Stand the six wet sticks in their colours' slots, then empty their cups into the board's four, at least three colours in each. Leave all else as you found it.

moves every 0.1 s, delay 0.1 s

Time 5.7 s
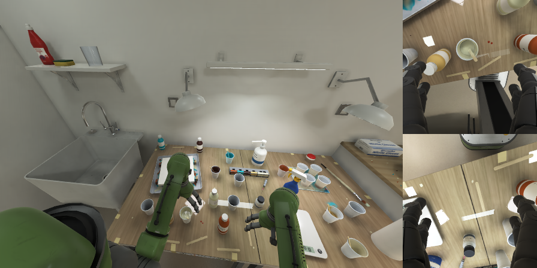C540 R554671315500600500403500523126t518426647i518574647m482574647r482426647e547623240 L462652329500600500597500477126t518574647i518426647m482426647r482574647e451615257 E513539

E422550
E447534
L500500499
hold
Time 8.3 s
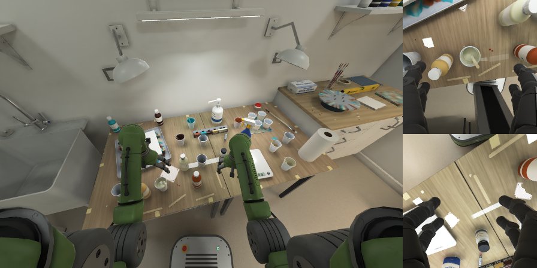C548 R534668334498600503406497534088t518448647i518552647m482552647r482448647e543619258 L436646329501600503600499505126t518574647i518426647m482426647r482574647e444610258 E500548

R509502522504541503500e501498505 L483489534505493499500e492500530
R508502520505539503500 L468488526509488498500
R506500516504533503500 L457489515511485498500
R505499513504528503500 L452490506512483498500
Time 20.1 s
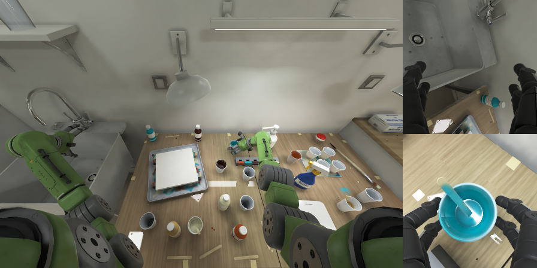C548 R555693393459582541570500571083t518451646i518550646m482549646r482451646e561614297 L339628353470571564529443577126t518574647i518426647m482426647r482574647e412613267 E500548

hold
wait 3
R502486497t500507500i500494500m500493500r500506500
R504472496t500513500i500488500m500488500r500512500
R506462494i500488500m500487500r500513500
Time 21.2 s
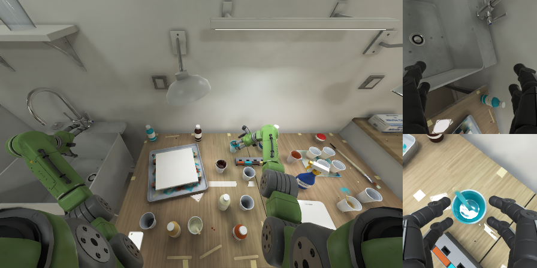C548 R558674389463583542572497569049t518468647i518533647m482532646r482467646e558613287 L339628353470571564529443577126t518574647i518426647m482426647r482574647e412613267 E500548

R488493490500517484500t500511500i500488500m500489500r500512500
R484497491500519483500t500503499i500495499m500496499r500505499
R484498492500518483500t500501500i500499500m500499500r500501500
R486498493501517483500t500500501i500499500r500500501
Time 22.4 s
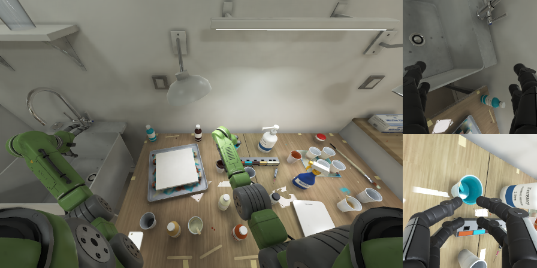C548 R546671381544580541583447515018t518482646i518516646m482517646r482484646e536616280 L339628353470571564529443577126t518574647i518426647m482426647r482574647e413613267 E500548

Rt500499500r500497501
hold
hold
R497503509500502500500
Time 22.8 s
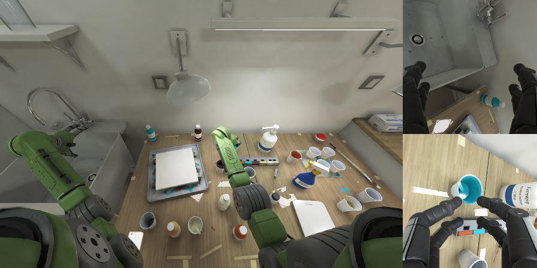C548 R546671381544580541583447515021t518481646i518519647m482519646r482481647e536616280 L339628353470571564529443577126t518574647i518426647m482426647r482574647e413613267 E500548

R493506519499504500500
R492506524500505500500
R493507523500504500500
R495508521500504500500
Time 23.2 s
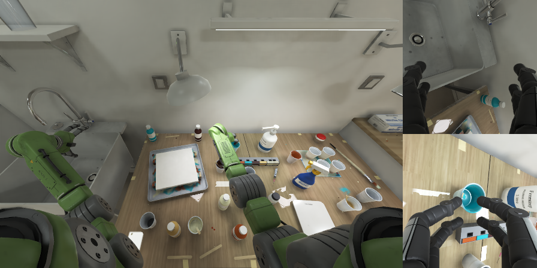C548 R543674390547580537584446510021t518481646i518519647m482519646r482481647e532611292 L339628353470571564529443577126t518574647i518426647m482426647r482574647e413613267 E500548

R497509518500503501500
R501512514500502501500
R505513510
R505508505
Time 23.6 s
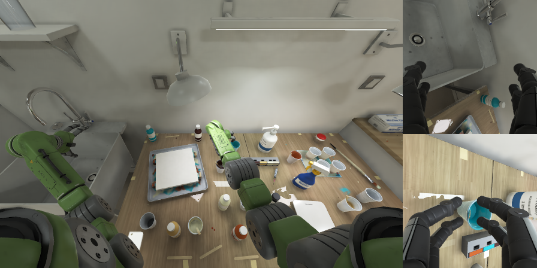C548 R543680397548580535584447507021t518481646i518519647m482519646r482481647e530606303 L339628353470571564529443577126t518574647i518426647m482426647r482574647e413613267 E500548

R503502501501500500500
hold
hold
Rt500502500i500497500m500498500r500503500
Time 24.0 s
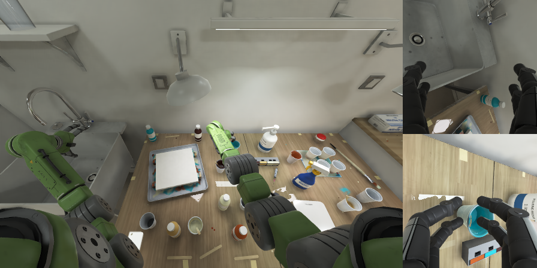C548 R543680398548580535584446507021t518481646i518519647m482519646r482481647e530606303 L339628353470571564529443577126t518574647i518426647m482426647r482574647e413613267 E500548

R501499499501500501500t500504500i500495500m500496500r500505500
Rt500504500i500495500r500505500
Rt500504500i500495500m500496500r500505500
R501499499t500504500i500495500m500495500r500505500
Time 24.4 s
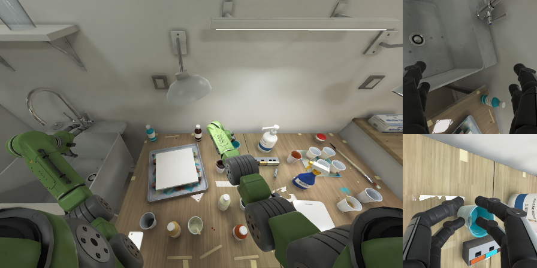C548 R543680398548580536585447506012t518486646i518514647m482515646r482486647e530607303 L339628353470571564529443577126t518574647i518426647m482426647r482574647e413613267 E500548

Rt500504500i500495500r500505500
Rt500504500i500495500m500495500r500505500
Rt500504500i500495500m500495500r500506500
Rt500504500i500495500m500495500r500506500
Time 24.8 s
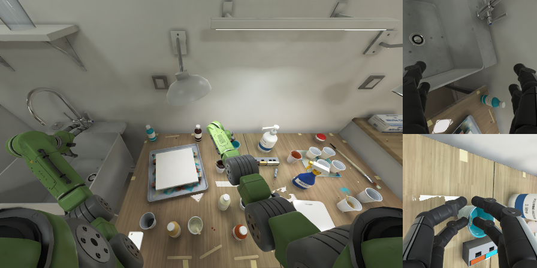C548 R543680398548580536585447506002t518490646i518508647m482510647r482492647e530607303 L339628353470571564529443577126t518574647i518426647m482426647r482574647e413613267 E500548

Rt500504500i500496500m500495500
Rt500504501m500500499r500501500
Rt500502499i500495498m500494498r500506497
Rt500502498i500494497m500494497
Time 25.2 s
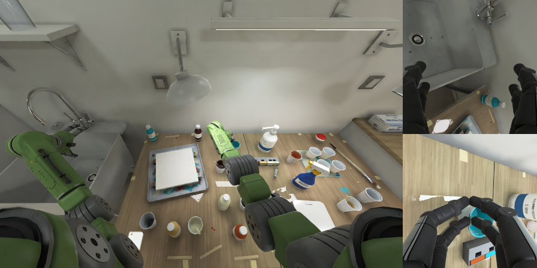C548 R543680398548580536585447506000t518493647i518507648m482509647r482493647e530607303 L339628353470571564529443577126t518574647i518426647m482426647r482574647e413613267 E500548

R502499498r500506497
hold
hold
hold
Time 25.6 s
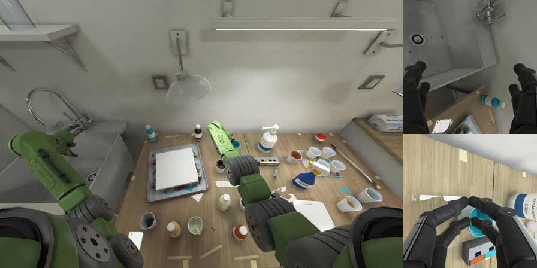C548 R544680398548580536585447506000t518492646i518505646m482508647r482494647e530607303 L339628353470571564529443577126t518574647i518426647m482426647r482574647e413613267 E500548

R501489499
R501477499
R501470499
R501466498499500500500
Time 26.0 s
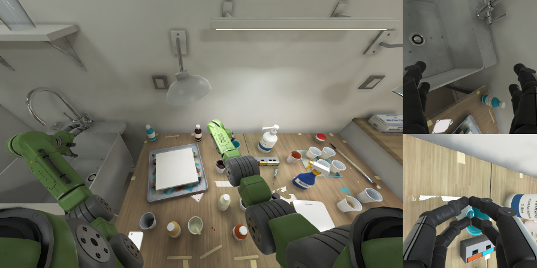C548 R544673398547580536585447506000t518492646i518505646m482508647r482494647e531606301 L339628353470571564529443577126t518574647i518426647m482426647r482574647e413613267 E500548

R502459497498500500500
R507455495495498501500
R520469486486492504500
R533488476476486508500e524487503
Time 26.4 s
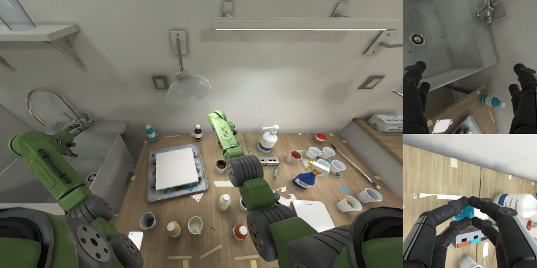C548 R547657395544585531585450516000t518492646i518505646m482508647r482494647e534600300 L339628353470571564529443577126t518574647i518426647m482426647r482574647e413613267 E500548

R540498471473481511500i500496498e530494504
R539501471475479514500e531494505
R532503474481480514500t500502499
R525502479486482512500
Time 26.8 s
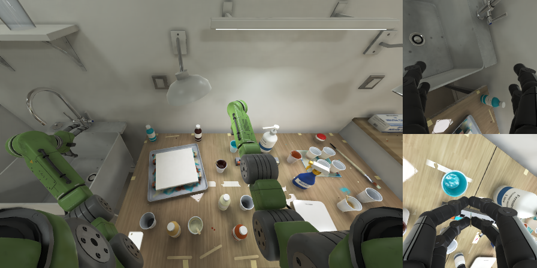C548 R561657383521597509581477554000t518492646i518505646m482508647r482494647e546598300 L339628353470571564529443577126t518574647i518426647m482426647r482574647e412613267 E500548

R521503480490484511500
R519501483492485511500e519499499
R518502483494485511500e519505500 Le499501501
R519501483496484512500
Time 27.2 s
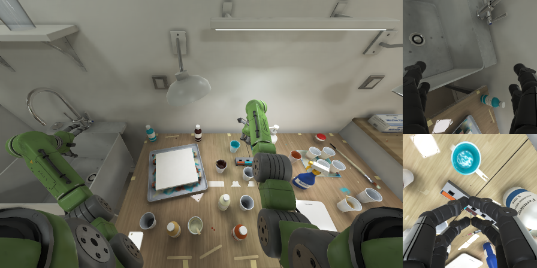C548 R568657376506600501570495571000t518492646i518505646m482508647r482494647e554598299 L339628353470571564529443577126t518574647i518426647m482426647r482574647e412612267 E500548

R519502482497483513500
R519502483498483513500
R518502483500483512500i500497498
R517501484502484511500
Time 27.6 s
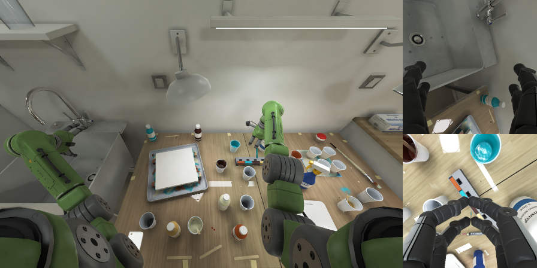C548 R576658369486599496546510588000t518492646i518505646m482508647r482494647e562598297 L339627353470571564529443577126t518574647i518426647m482426647r482574647e412612267 E500548

R517502483503483512500
R518503482505481513500
R521503480508479514500
R522502480510479514500
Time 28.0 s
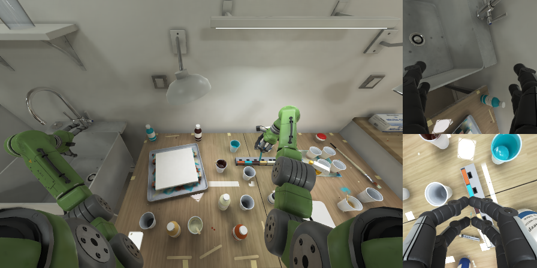C548 R583659361468595498518508598000t518492646i518505646m482508647r482494647e570599293 L339627353470571564529443577126t518574647i518426647m482426647r482574647e412612267 E500548

R517502484508483511500
R510501490505489507500
R505500495503495503500
hold
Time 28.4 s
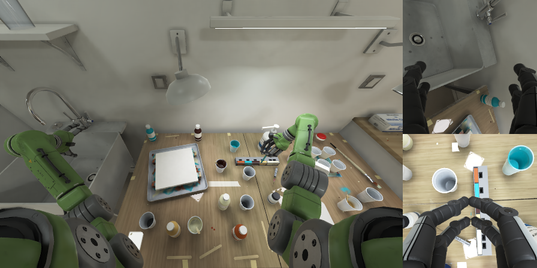C548 R588660357458591500499500600000t518492646i518505646m482508647r482494647e575600291 L338627353470571564529443577126t518574647i518426647m482426647r482574647e412612267 E500548

hold
hold
hold
Ri500496498
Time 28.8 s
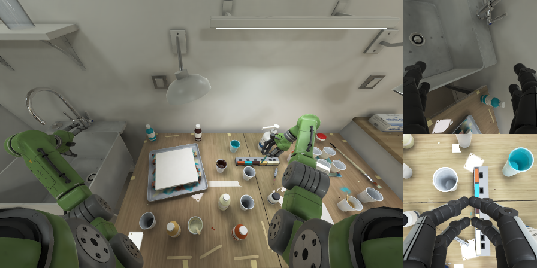C548 R588660357458591500499500600000t518492646i518505646m482508647r482494647e575600291 L339627353470571564529443577126t518574647i518426647m482426647r482574647e412612267 E500548

R500500499
R499500499
Ri500496499
hold
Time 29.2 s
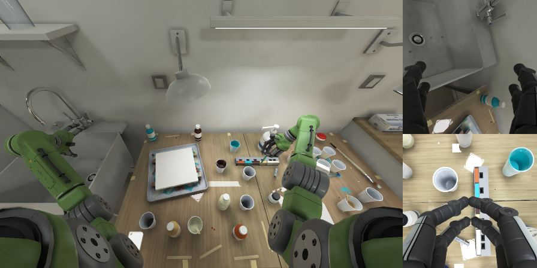C548 R588660357458591500499500600000t518492646i518505646m482508647r482494647e575600291 L339627353470571564529443577126t518574647i518426647m482426647r482574647e412612267 E500548

hold
R490500504 Le502495500
R479501510499500500500
R472502513
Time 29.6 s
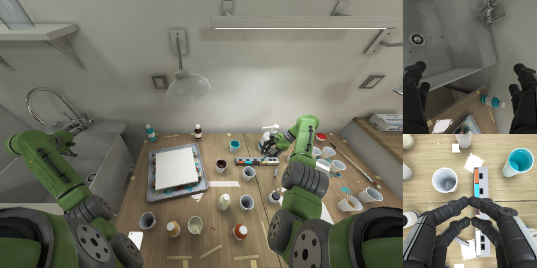C548 R583662359458591499499501600000t518492646i518505646m482508647r482494647e573601292 L338628353470571564529443577126t518574647i518426647m482426647r482574647e412612267 E500548

R470502514
R471502514500500499500
R476505512
R485510506
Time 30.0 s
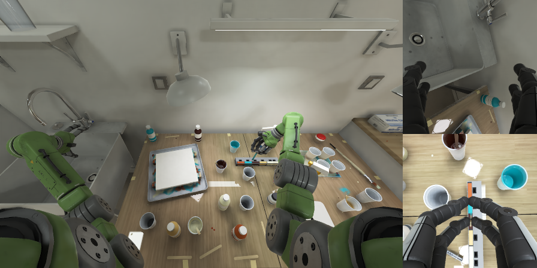C548 R573663365459591498499501600000t518492646i518505646m482508647r482494647e568601295 L339629353470571564529443577126t518574647i518426647m482426647r482574647e413612267 E500548

R494514502
R499516499
R501516499
R501515499
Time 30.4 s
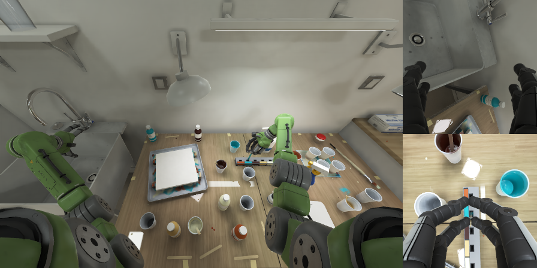C548 R570669366459591498499502600000t518492646i518505646m482508647r482494647e567604296 L339628353470571564529443577126t518574647i518426647m482426647r482574647e413612267 E500548

R501513499
R500508498
hold
hold
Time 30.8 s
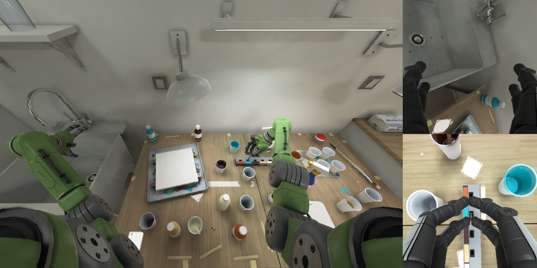C548 R570674366459591498499501600000t518492646i518505646m482508647r482494647e567606296 L339628353470571564529443577126t518574647i518426647m482426647r482574647e413612267 E500548

hold
Rt500501499i500498498m500496498r500504497
Rt500496500i500504500m500502499r500497499
Rt500490501i500512501m500508500r500490500
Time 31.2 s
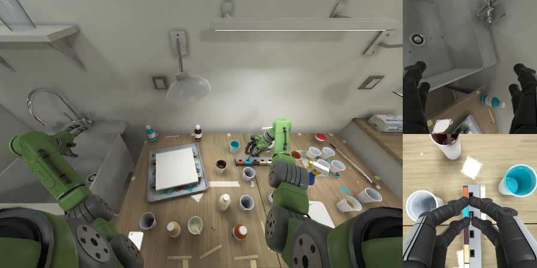C548 R570674366459591499499501600000t518492646i518505646m482508646r482494646e567606296 L339628353470571564529443577126t518574647i518426647m482426647r482574647e413612267 E500548

Rt500490501i500513501m500511500r500488500
hold
Rt500497500
hold
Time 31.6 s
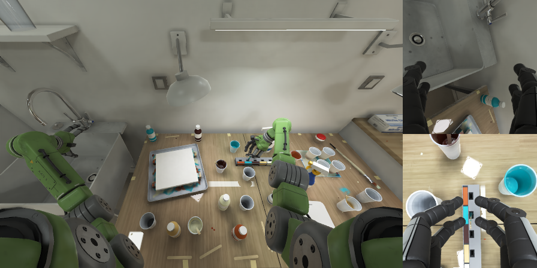C548 R570674366459591499499501600020t518482647i518518647m482518646r482483646e567606296 L339628353470571564529443577126t518574647i518426647m482426647r482574647e413612267 E500548

hold
hold
hold
R505487499
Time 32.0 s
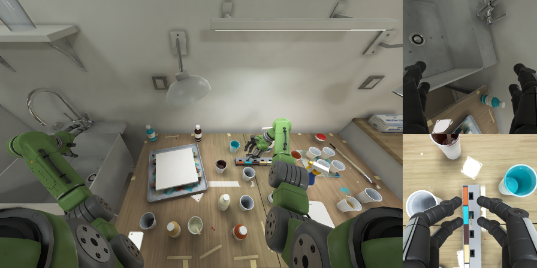C548 R570674366459591499499501600021t518481647i518519647m482519646r482481646e567606296 L339628353470571564529443577126t518574647i518426647m482426647r482574647e413612267 E500548

R507475499499501499500
R500471497497505495500
R489476494493510491500
R475487491490515487500
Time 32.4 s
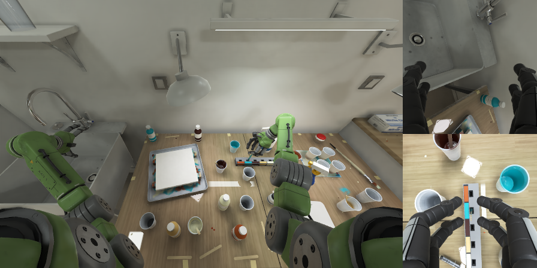C548 R570665365463593498505504600021t518481647i518519647m482519646r482481646e564601294 L338628353470571564529443577126t518574647i518426647m482426647r482574647e412612267 E500548

R466498490490518485500
R469503490492517486500
R476503491495514488500e479506492 Le500499501
R477504490497514487500
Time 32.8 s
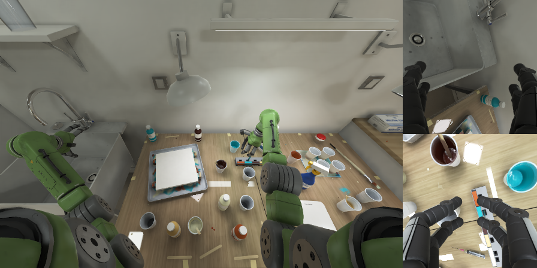C548 R558664361484598492533513593021t518481647i518519647m482519646r482481646e554602290 L339629353470571564529443577126t518574647i518426647m482426647r482574647e413612267 E500548

R475504489498516486500
R472503488500518485500
R470504486503519484500
R471505485505519485500
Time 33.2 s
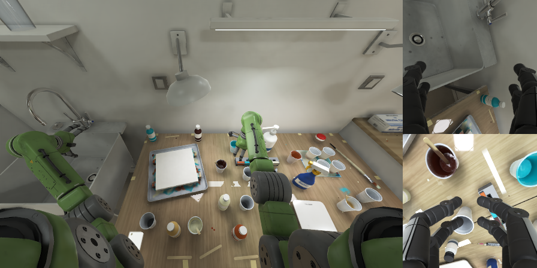C548 R546666356505600494558502581021t518481647i518519647m482519646r482481646e544604282 L339628353470571564529443577126t518574647i518426647m482426647r482574647e413612267 E500548

R473504486507517486500
R479503489507514489500
R484503491507512492500
R482504490510513492500
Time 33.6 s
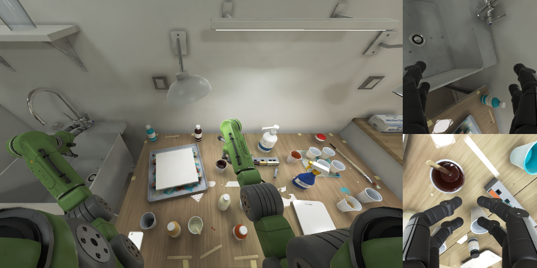C548 R537667352522598501573483566021t518481647i518519647m482519646r482481646e538607275 L339628353470571564529443577126t518574647i518426647m482426647r482574647e413612267 E500548

R479504488513514491500
R480504488512513492500
R484503489511511494500
R483504489514511495500
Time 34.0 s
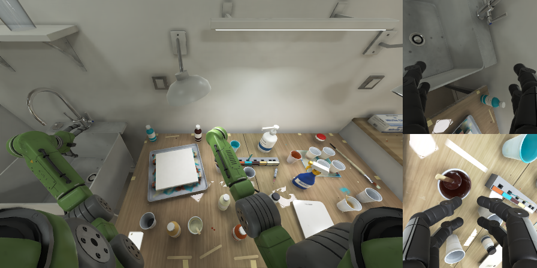C548 R529669348535593513581463546021t518481647i518519647m482519646r482481646e534609267 L339628353470571564529443577126t518574647i518426647m482426647r482574647e413612267 E500548

R480505488517512495500
R479505487519512496500
R480504487520512497500
R485503489516509498500
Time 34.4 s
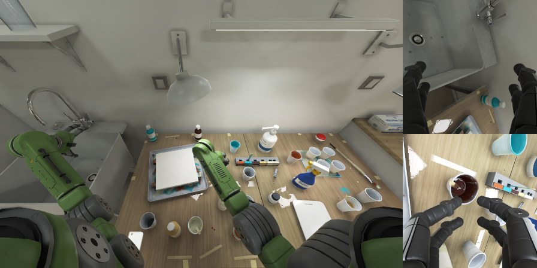C548 R521671344543585529584450522021t518481647i518519647m482519646r482481646e533613259 L339628353470571564529443577126t518574647i518426647m482426647r482574647e413612267 E500548

R490502492511506499500
R495502496505503500500
hold
hold
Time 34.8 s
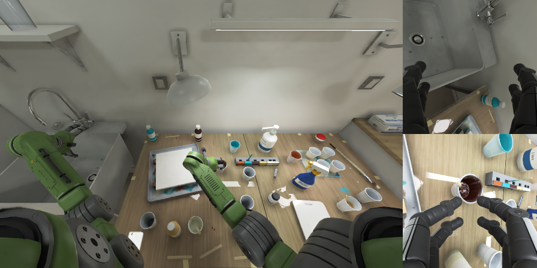C548 R517671342547580536584447508021t518481647i518519647m482519646r482481646e533614257 L339628353470571564529443577126t518574647i518426647m482426647r482574647e413612267 E500548

hold
hold
hold
R498504511501500500500
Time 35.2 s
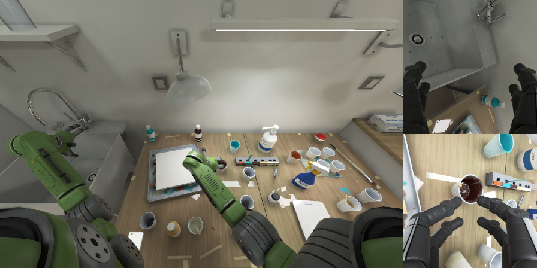C548 R517671342547580536584447509021t518481647i518519647m482519646r482481646e533614257 L339628353470571564529443577126t518574647i518426647m482426647r482574647e413612267 E500548

R494508524
R494511530
R495513529500499500500
R501516522
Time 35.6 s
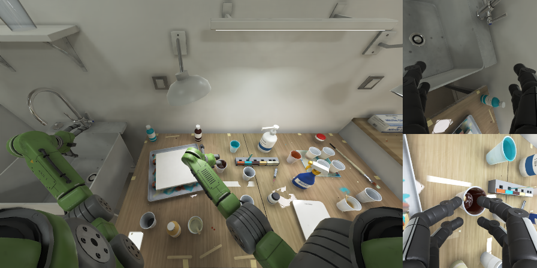C548 R514675352548580537584446508021t518481647i518519647m482519646r482481646e527615267 L339628353470571564529443577126t518574647i518426647m482426647r482574647e413612267 E500548

R506515514
R506509506
hold
R501500499
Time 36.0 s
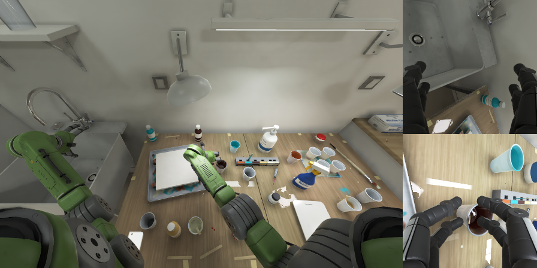C548 R515680357547580537584446509021t518481647i518519647m482519646r482481646e526616270 L339628353470571564529443577126t518574647i518426647m482426647r482574647e413612267 E500548

hold
hold
hold
hold
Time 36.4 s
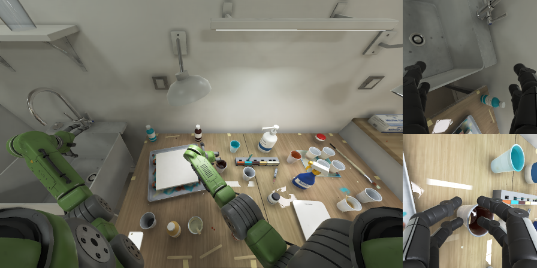C548 R515681358547580537584446509021t518481647i518519647m482519646r482481646e526616270 L339628353470571564529443577126t518574647i518426647m482426647r482574647e413612267 E500548

R502499499
hold
hold
hold
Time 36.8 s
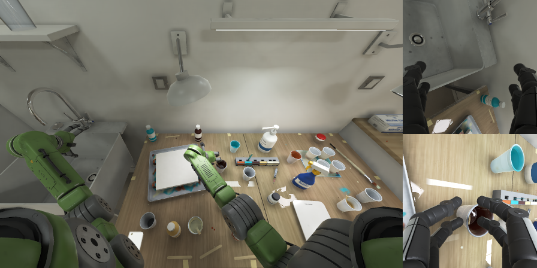C548 R516680358547580537584446509021t518481647i518519647m482519646r482481646e526616270 L339628353470571564529443577126t518574647i518426647m482426647r482574647e413612267 E500548

R500500500t500505500i500494500m500496500r500504500
hold
R500500499501500501500t500505500m500496500r500504500
Rt500505500i500494500m500496500r500504500
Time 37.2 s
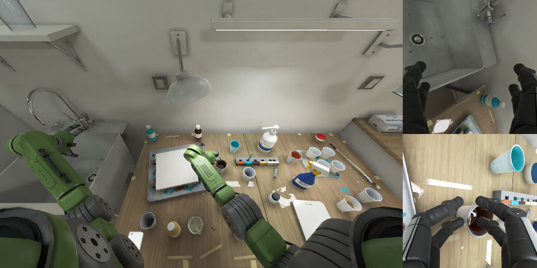C548 R515681358547580537584447509012t518486647i518514647m482516646r482485646e526616270 L339628353470571564529443577126t518574647i518426647m482426647r482574647e413612267 E500548

Rt500505500i500494500m500496500r500504500
Rt500505500i500494500m500496500r500504500
Rt500505500i500494500m500496500r500504500
Rt500505500i500495500m500496500r500504500
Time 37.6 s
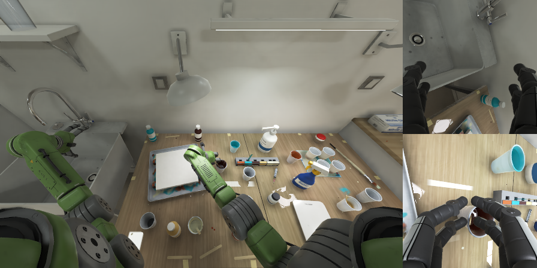C548 R515681358547580538584447509000t518492647i518508647m482512646r482489646e526616270 L339628353470571564529443577126t518574647i518426647m482426647r482574647e413612267 E500548

Rt500504500m500496500r500505500
Ri500497499m500496500r500505500
Rm500495500r500505500
Rt500503499i500495498m500499500r500501500
